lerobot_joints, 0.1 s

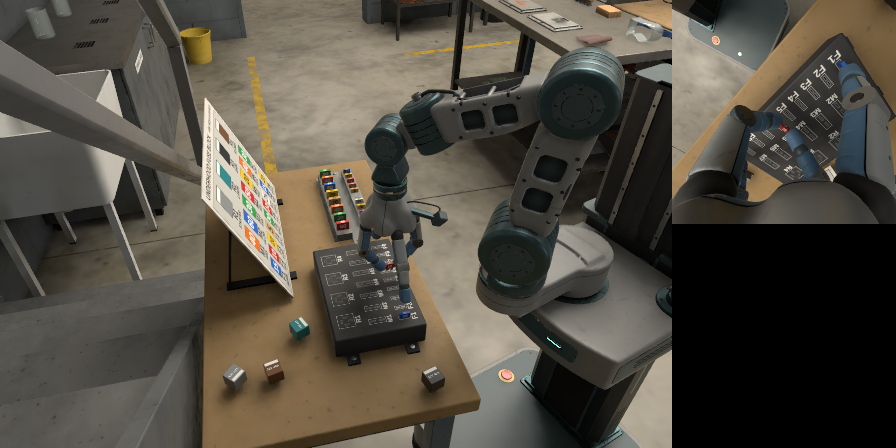R joints -2 57 -15 136 -5 61 -34, 369 -162 86, 1 5 -100, 96 -27 0, 14, tips 0 -16 156, 98 0 155, 0 17 157, -98 0 156. Torso joints 551. Base. Camera 760 437 745, -33 -71 -62, -89 46 -5
{"j1.pos": -2.2, "j2.pos": 56.5, "j3.pos": -15.0, "j4.pos": 136.4, "j5.pos": -5.0, "j6.pos": 60.5, "j7.pos": -34.2, "grip.pos": 9, "thumb_x.pos": 0.0, "thumb_y.pos": -15.9, "thumb_z.pos": 156.2, "index_x.pos": 98.1, "index_y.pos": 0.0, "index_z.pos": 155.4, "middle_x.pos": 0.0, "middle_y.pos": 16.9, "middle_z.pos": 156.7, "ring_x.pos": -97.6, "ring_y.pos": 0.0, "ring_z.pos": 156.0, "t1.pos": 551.1, "forward.pos": 0.0, "left.pos": 0.0, "turn_left.pos": 0.0}

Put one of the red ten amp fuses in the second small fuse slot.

{"j1.pos": -9.5, "j2.pos": 56.6, "j3.pos": -16.7, "j4.pos": 138.0, "j5.pos": -6.0, "j6.pos": 60.6, "j7.pos": -26.1, "grip.pos": 0, "thumb_x.pos": 0.0, "thumb_y.pos": -7.5, "thumb_z.pos": 151.8, "index_x.pos": 97.9, "index_y.pos": 0.0, "index_z.pos": 155.4, "middle_x.pos": 0.0, "middle_y.pos": 3.3, "middle_z.pos": 150.0, "ring_x.pos": -97.5, "ring_y.pos": 0.0, "ring_z.pos": 156.1, "t1.pos": 551.1, "forward.pos": 0.0, "left.pos": 0.0, "turn_left.pos": 0.0}
